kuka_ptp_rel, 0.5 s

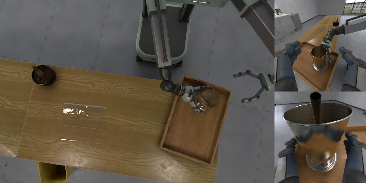R joints -17 75 243 75 -61 -7, 696 247 852, 14 93 -34, 99 -15 0, 126, tips 0 -75 146, 12 74 146, -12 74 147. L joints 38 91 225 73 -106 -11, 645 347 1050, 35 -90 -28, -94 -32 -12, 106, tips 0 62 145, 12 -61 147, -12 -61 147. Torso joints 600. Camera 862 -90 1922, -15 -4 -99, -14 99 -2

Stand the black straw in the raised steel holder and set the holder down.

R: PTP_REL {A1 6.05, A2 4.13, A3 -37.8, A4 -2.43, A5 -6.82, A6 2.57}
R: GRIP(126.0)
L: GRIP(105.1)
